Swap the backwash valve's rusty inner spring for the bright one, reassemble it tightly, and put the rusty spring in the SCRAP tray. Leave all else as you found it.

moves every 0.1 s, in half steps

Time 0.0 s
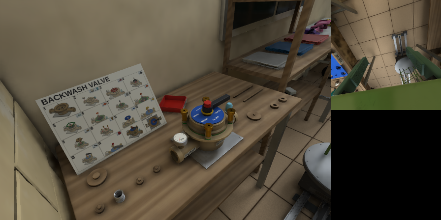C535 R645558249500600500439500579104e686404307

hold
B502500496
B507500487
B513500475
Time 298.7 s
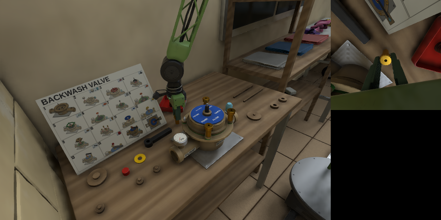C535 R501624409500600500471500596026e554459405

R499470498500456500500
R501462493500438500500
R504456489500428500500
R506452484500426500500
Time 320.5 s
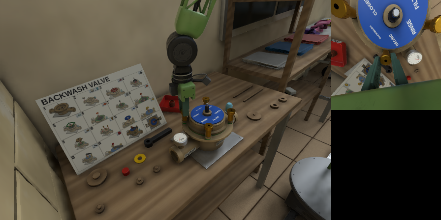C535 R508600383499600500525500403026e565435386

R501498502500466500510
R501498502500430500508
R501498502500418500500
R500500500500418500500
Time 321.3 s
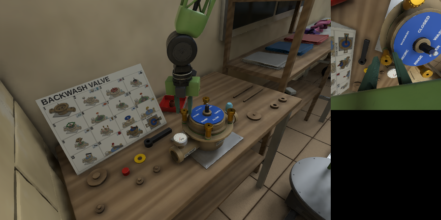C535 R508599384500600500598500480034e565435386

R502500499500418500500
R500500500500418500500
R498500501500418500500
R500500500500418500500
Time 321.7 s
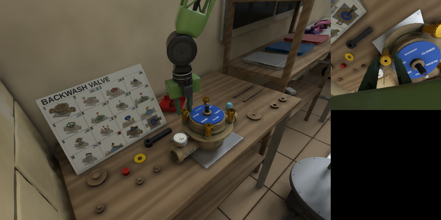C535 R508599384500600500591500541034e565435386

R500500500500418500500
R500500500500418500500
R500500500500420500500
R500500500500420500500
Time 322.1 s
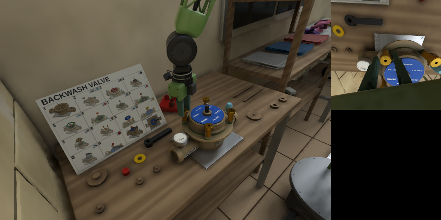C535 R508599384500600500551500586034e565435386

R500500500500418500500
R500500500500418500500
R500500500500418500500
R500500500500418500500
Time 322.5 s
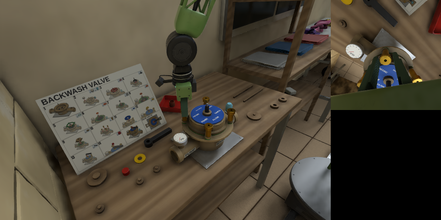C535 R508599384500600500491500600034e565435386

R500500500500418500500
R500500500500418500500
R500500500500420500500
R500500500500420500500
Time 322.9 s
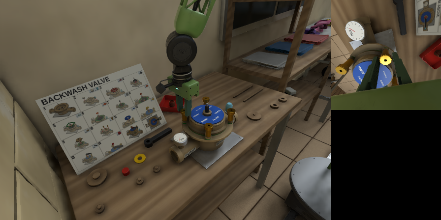C535 R508599384500600500435500576034e565435386

R500500500500418500500
R500500500500418500500
R500500500500418500500
R500500500500418500500
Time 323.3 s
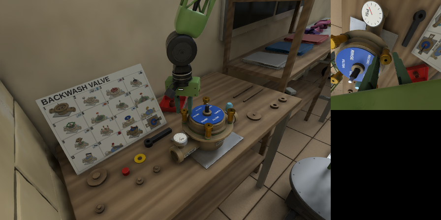C535 R508599384500600500403500524034e565435386

R500500500500418500500
R500500500500418500500
R500500500500420500500
R500500500500420500479
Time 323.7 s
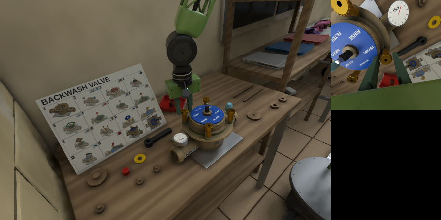C535 R508599384500600500407500463034e565435386

R500500500500462500500
R500500500500528500500
R500500500500568500500
R500500500500580500500
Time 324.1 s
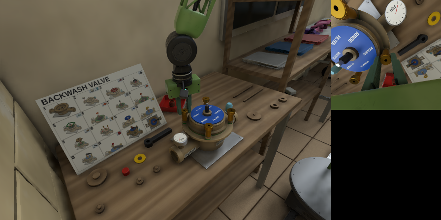C535 R508599384500600500401500484025e565435386

R500500500500584500500
R500500500500584500500
R500500500500582500500
R500500500500580500500
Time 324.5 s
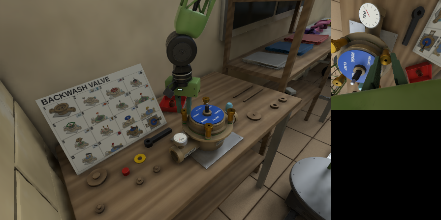C535 R508599384500600500411500545025e565435386

R500500500500582500500
R500500500500582500500
R500500500500582500500
R500500500500582500500
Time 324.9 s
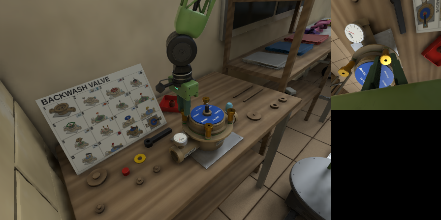C535 R508599383500600500454500589025e565435386

R500500500500582500500
R500500500500582500500
R498500501500582500500
R498500501500582500500
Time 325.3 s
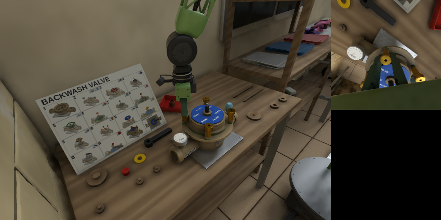C535 R508599383500600499514500599025e565435386

R498500501500580500500
R498500501502580499500
R498500501502582499500
R498500501500582500500
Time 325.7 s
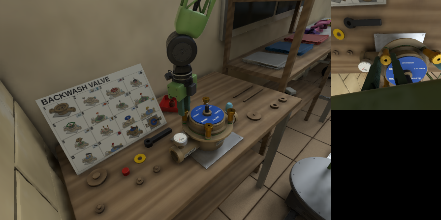C535 R508599383500600500569500572025e565435386

R499500503500582500500
R499500503500582500500
R499500503500582500500
R501498502500582500500
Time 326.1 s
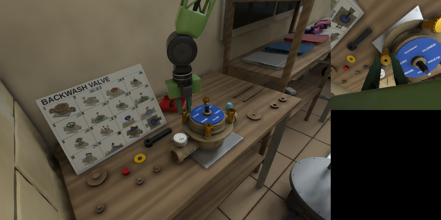C535 R508599383500600500598500519025e565435386

R501498502500582500500
R501498502502582499500
R501498502502584499500
R500500500498476501500
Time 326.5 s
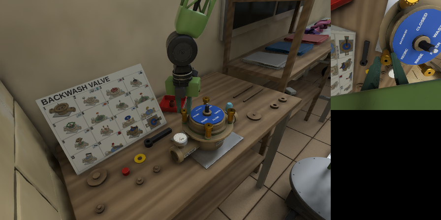C535 R508599384500600500594500465027e565435386

R499500498498440501500
hold
hold
hold
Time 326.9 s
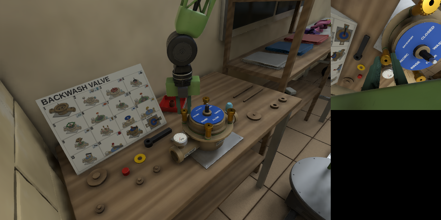C535 R508599383500600499600500492025e565435386

R500500500500530500500
R500500500502562499500
R500500500502576499500
R500500500500572500510
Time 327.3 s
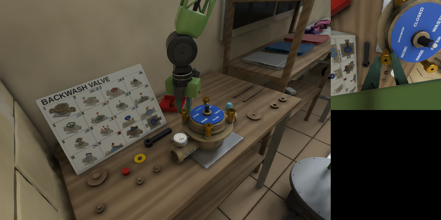C535 R508599383500600500588500452026e565435385

R501500502500546500509
hold
hold
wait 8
R499502498
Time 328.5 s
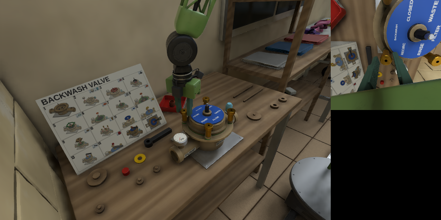C535 R508599384500600500580500440036e565435386

hold
hold
hold
R500484500
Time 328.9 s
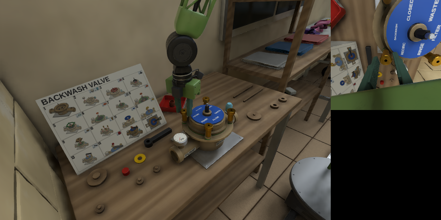C535 R508599383500600500580500440036e565435385

R499470498500500500515
R488466492
R468476484
R441502472
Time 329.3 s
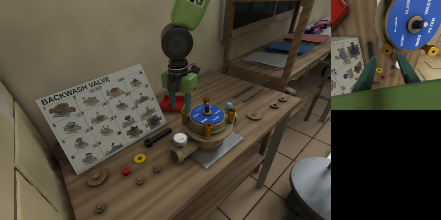C535 R503593381500600500580500440051e567432384

R418526461
R407546455
R405556456
R408562457
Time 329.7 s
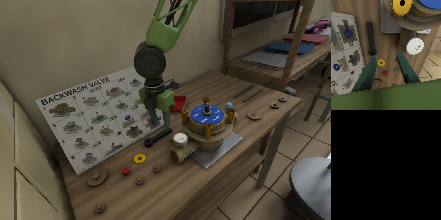C535 R484603371501600500580500440051e558449378

R410570458
R415576460
R422580463
R440580470
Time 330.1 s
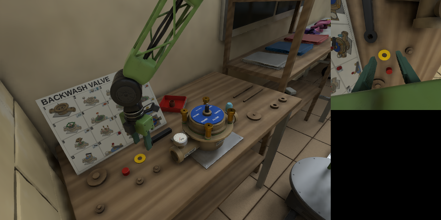C535 R466620363501600500580500440051e550474373

R460572481
R481548491
R492524497
hold
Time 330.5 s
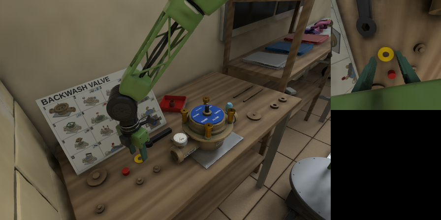C535 R462629361500600500580500440051e547487371

R500502500
hold
hold
R500512500
R502522499
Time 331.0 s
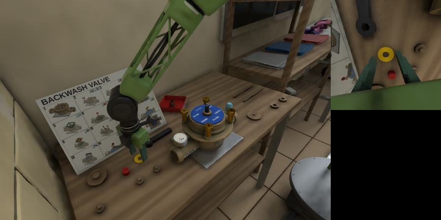C535 R462629361500600500580500440051e547488371

R500524500
R500514500
R500508500
hold
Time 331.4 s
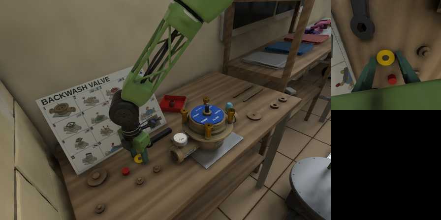C535 R462633361500600500580500440051e546491371

R500502500500500500487
hold
hold
hold
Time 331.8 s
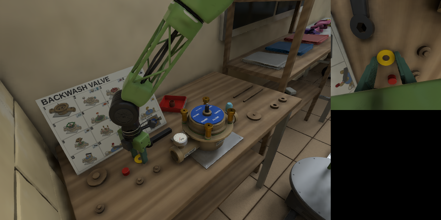C535 R462633361500600500580500440043e546491371

hold
R500500500500500500493
hold
R500500500500500500504
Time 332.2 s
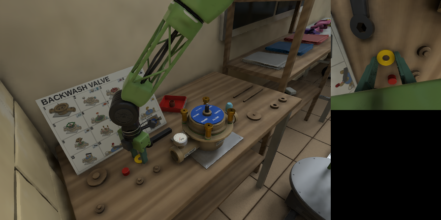C535 R462633361500600500580500440042e546491371

hold
hold
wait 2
R500494500
R503484501
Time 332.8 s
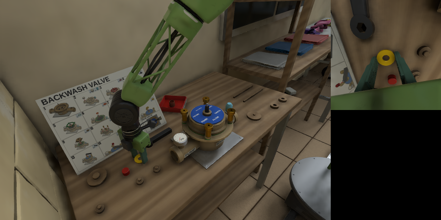C535 R462633361500600500580500440043e546491371

R518460505
R534438511
R554422517
R573422519
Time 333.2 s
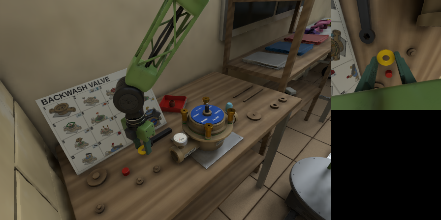C535 R469621363499600500580501440043e550475372

R583424523
R586426524
R587430526
R589434527
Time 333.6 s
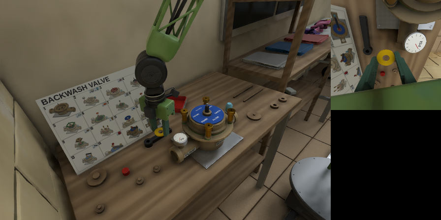C535 R488605368499600500580501440043e558450375

R592436528
R594438527
R597442528
R597446528
